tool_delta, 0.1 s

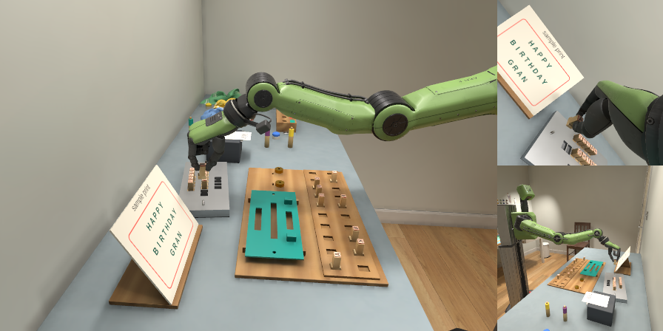R -99 350 740, -16 96 21, -98 -12 -17, 2, tips 15 35 124, 16 57 125, 7 45 63, -10 43 55. Base. Camera 482, 1 42 91, 100 -3 0

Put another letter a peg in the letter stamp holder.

R501500499500500500498t502513496i502487495m500500500r500499501 B516499458
